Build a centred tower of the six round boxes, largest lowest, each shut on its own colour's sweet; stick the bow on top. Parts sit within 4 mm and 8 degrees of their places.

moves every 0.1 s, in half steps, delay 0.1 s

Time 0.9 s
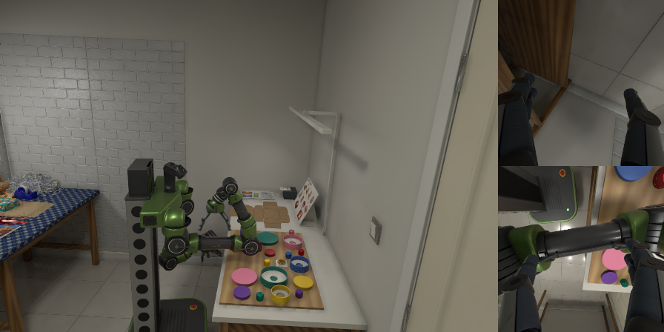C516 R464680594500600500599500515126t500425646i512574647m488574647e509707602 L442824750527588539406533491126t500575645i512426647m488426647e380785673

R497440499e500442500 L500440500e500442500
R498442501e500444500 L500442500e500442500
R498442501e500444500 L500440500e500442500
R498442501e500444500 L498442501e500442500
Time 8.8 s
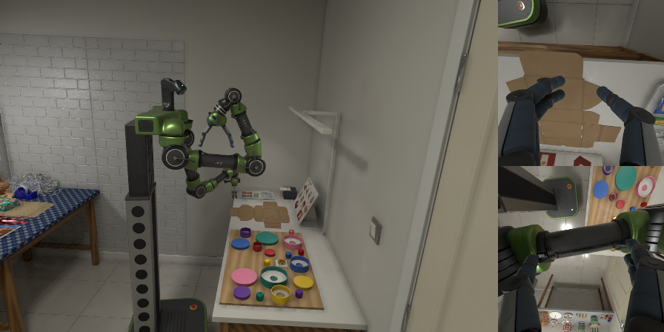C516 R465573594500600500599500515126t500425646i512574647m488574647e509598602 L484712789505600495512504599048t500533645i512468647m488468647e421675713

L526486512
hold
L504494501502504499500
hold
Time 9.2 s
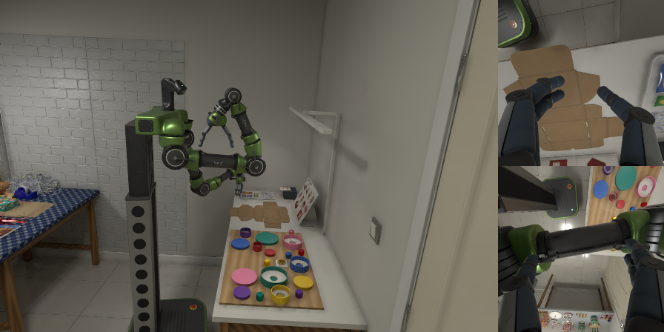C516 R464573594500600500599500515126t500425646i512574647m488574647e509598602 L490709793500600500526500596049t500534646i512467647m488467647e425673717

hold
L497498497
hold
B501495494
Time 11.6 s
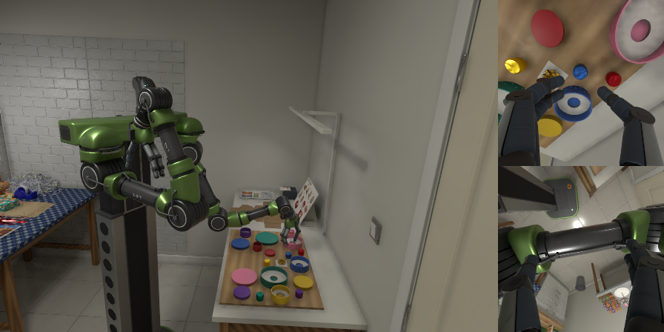C516 R417573482500600500585500447126t500425646i512574647m488574647e457598461 L566708617500600500583500555049t500534646i512467647m488467647e467673602

hold
hold
hold
hold
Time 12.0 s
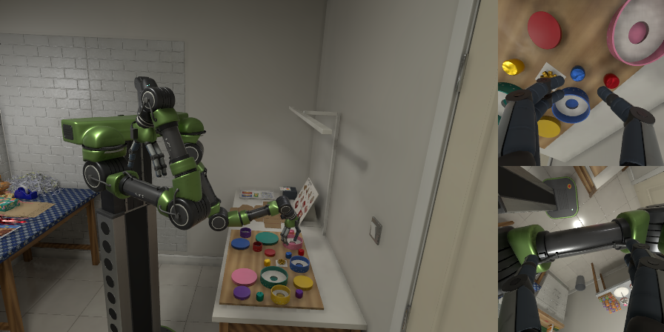C516 R418573484500600500585500448126t500425646i512574647m488574647e457598461 L566709618500600500583500556049t500534646i512467647m488467647e467673602

hold
hold
L496510499500496500500
L494520496500490500500
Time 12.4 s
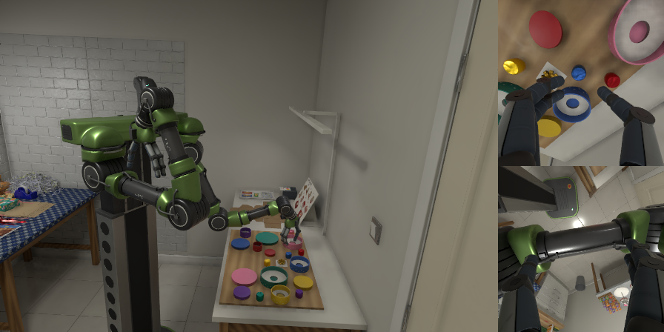C516 R418573483500600500585500447126t500425646i512574647m488574647e457598461 L566709618500600500583500556049t500534646i512467647m488467647e467673602

L493532492500482500500
L493536492500476500500
L494540494500474500500
L494540496500478500500
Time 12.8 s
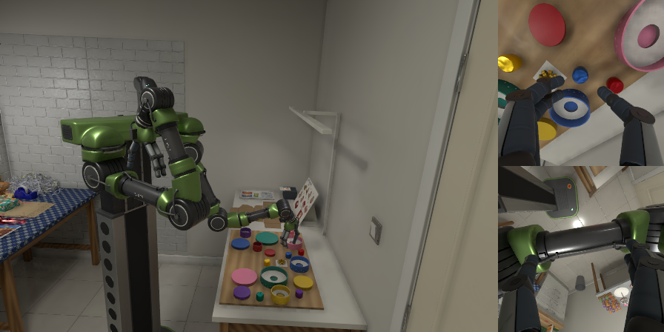C516 R418573483500600500585500448126t500425646i512574647m488574647e457598461 L565713617500600500579500561049t500534646i512467647m488467647e466673601

L495536498
L497530499500492500500
hold
hold
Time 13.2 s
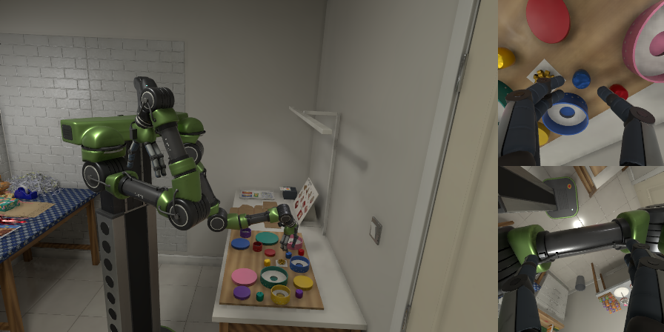C516 R418573483500600500585500447126t500425646i512574647m488574647e457598461 L565719617500600500573500569049t500534646i512467647m488467647e466673601

L498502501
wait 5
L496496499
hold
hold
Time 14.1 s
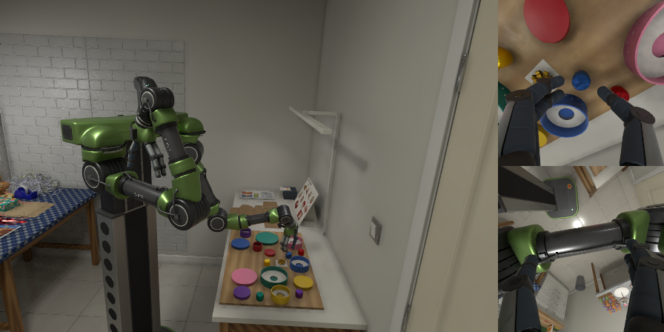C516 R418573483500600500585500447126t500425646i512574647m488574647e457598461 L565720617500600500572500569049t500534646i512467647m488467647e466673601

hold
hold
L498514501t500495500i500505500m500505500
L498532501
L498542501t500495500i500506500m500506500
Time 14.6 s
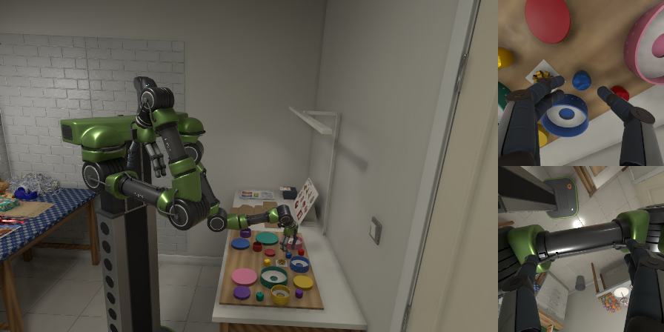C516 R418573483500600500585500447126t500425646i512574647m488574647e457598461 L565720617500600500572500569048t500533646i512468647m488468647e466674601

L498542501t500495500i500506500m500506500
L498532501t500494500i500506500m500506500
L498520501t500495500i500506500m500506500
Lt500495500i500506500m500506500
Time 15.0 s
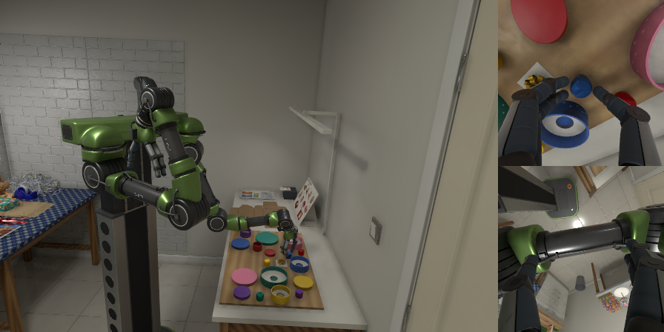C516 R418573483500600500585500447126t500425646i512574647m488574647e457598461 L565727617500600500572500569034t500526646i512475647m488475647e466674601

Lt500499500i500506500m500501500
Lt500497499i500502499m500502499
Lt500495498i500503498m500504498
hold
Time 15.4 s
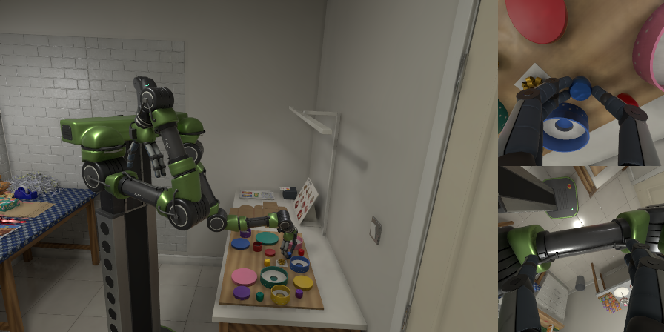C516 R417573483500600500585500447126t500425646i512574647m488574647e457598461 L565728617500600500572500569029t500524646i512478647m488478647e466674601

Lt500496499i500503499m500503499
hold
L497494499
L497488499
L499470496
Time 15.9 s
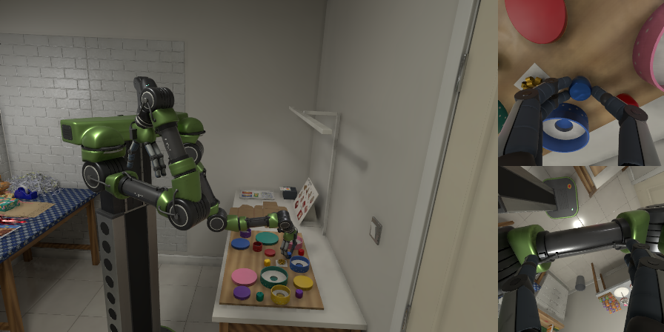C516 R418573483500600500585500447126t500425646i512574647m488574647e457598461 L565728617500600500572500569029t500523645i512478646m488478646e466674601

L504448492
L511424477499500498500t500495499m500504499
L520410461
L529410440
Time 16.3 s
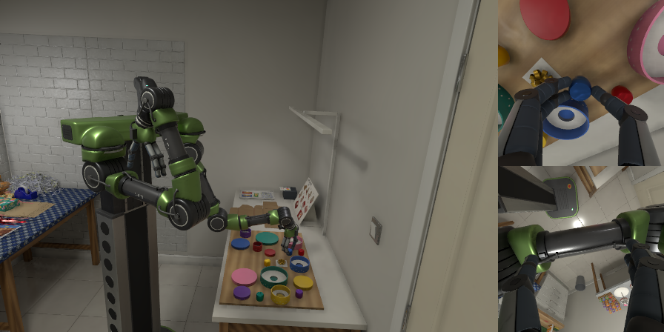C516 R418573483500600500585500447126t500425646i512574647m488574647e457598461 L566720615500600500572500569028t500523645i512478647m488478646e466673601

L539420424
L544448410
L546478405
L537512421
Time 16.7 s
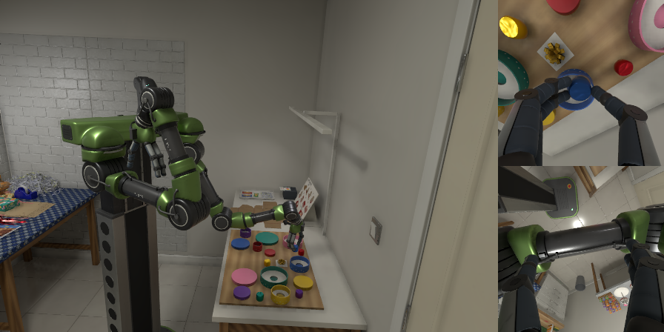C516 R418573483500600500585500447126t500425646i512574647m488574647e457598461 L572709604501600499572500569028t500523645i512478647m488478646e473671598

L526538444497500499500
L513544470
L504538488
L499524496
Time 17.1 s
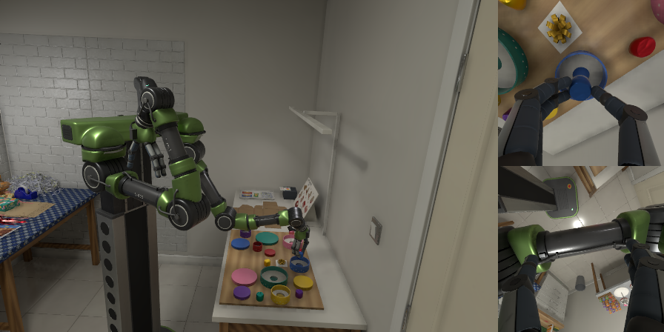C516 R418573483500600500585500448126t500425646i512574647m488574647e457598461 L576714595501600499572500569028t500523645i512478647m488478646e477668594

hold
hold
hold
L498498501
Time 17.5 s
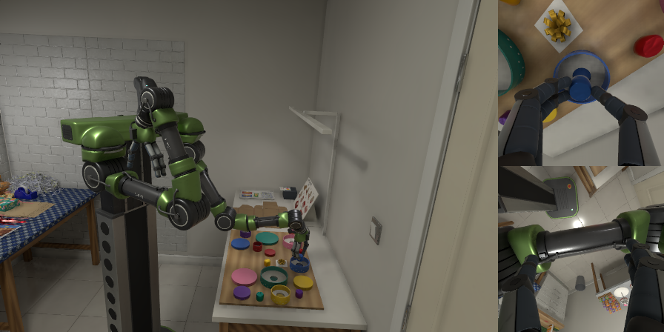C516 R418573483500600500585500447126t500425646i512574647m488574647e457598461 L576717595501600498572500569028t500523645i512478647m488478646e477668594

hold
L498500501
L500514500
L501530502
L501544502
L500548500
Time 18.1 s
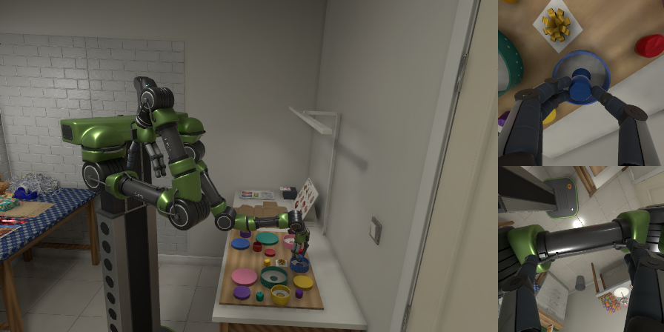C516 R418573483500600500585500447126t500425646i512574647m488574647e457598461 L576719595501600498572501569028t500523645i512478647m488478646e477668594

L498540501
L497530499
hold
hold
